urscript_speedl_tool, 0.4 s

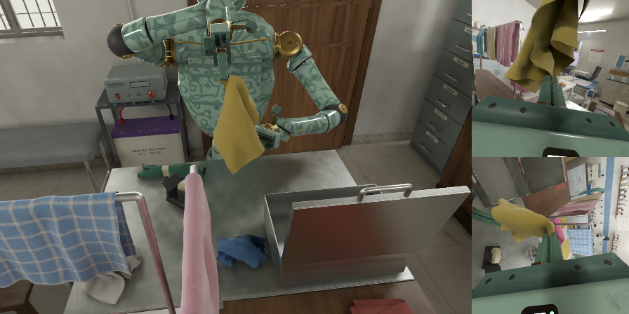R -40 315 768, 7 56 -82, 1 -82 -57, 3. L -3 512 764, -64 -24 -73, -76 3 65, 2. Base. Camera 769, -2 59 81, 100 3 0

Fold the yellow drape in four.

speedl(in_tool([-0.042, -0.016, 0.014, 0.01, 0.14, -0.01]), a=5) # right
rq_move(245) # right
speedl(in_tool([0.047, -0.029, -0.020, -0.17, -0.57, 0.05]), a=5) # left
rq_move(248) # left
set_base([0.000, 0.000, 0.000])
